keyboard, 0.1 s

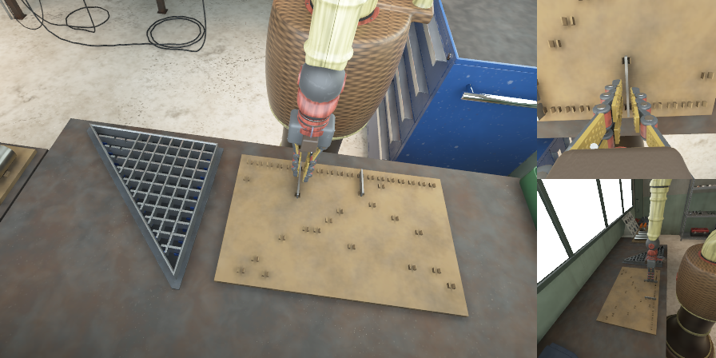R 109 650 470, 0 100 0, -99 0 13, 12. Camera 714, 3 83 56, 100 -4 0

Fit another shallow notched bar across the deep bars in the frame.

> a1 f4
